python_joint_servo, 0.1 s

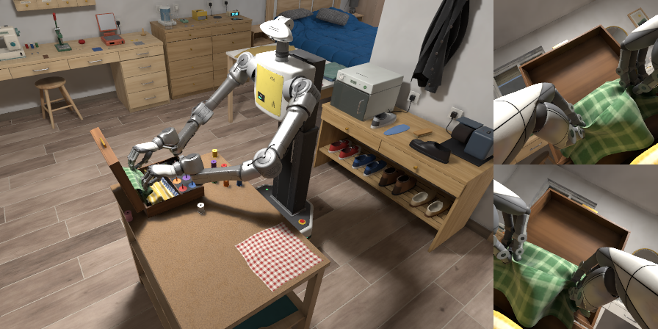R joints 40 19 -42 71 -30 -31 79, 839 -68 124, 65 19 -74, 74 6 67, 0, tips 19 52 130, 25 67 136, 6 56 138, -11 54 131. L joints 53 33 -72 72 -31 -37 113, 840 74 123, 64 -20 -74, -74 7 -67, 0, tips 17 -42 134, 25 -53 135, 6 -51 135, -11 -51 131. Torso joints 725. Base. Camera 1102 1227 1054, -46 -66 -59, -83 56 2
right.servo_j([0.693, 0.339, -0.741, 1.248, -0.524, -0.540, 1.386])
right.gripper.move(0.000)
right.move_thumb(0.019, 0.052, 0.130)
right.move_index(0.025, 0.067, 0.136)
right.move_middle(0.006, 0.056, 0.138)
right.move_ring(-0.011, 0.054, 0.131)
left.servo_j([0.933, 0.582, -1.254, 1.255, -0.541, -0.645, 1.967])
left.gripper.move(0.000)
left.move_thumb(0.017, -0.042, 0.134)
left.move_index(0.025, -0.053, 0.135)
left.move_middle(0.006, -0.051, 0.135)
left.move_ring(-0.011, -0.051, 0.131)
torso.move(0.725)
base.move(0.000, 0.000, 0.000)

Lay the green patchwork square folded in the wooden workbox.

right.servo_j([0.686, 0.328, -0.735, 1.223, -0.558, -0.520, 1.409])
right.move_thumb(0.018, 0.055, 0.129)
right.move_index(0.024, 0.059, 0.133)
right.move_middle(0.006, 0.046, 0.132)
left.servo_j([0.922, 0.572, -1.249, 1.234, -0.568, -0.634, 1.985])
left.move_thumb(0.021, -0.075, 0.118)
left.move_index(0.019, -0.032, 0.126)
left.move_middle(0.005, -0.041, 0.130)
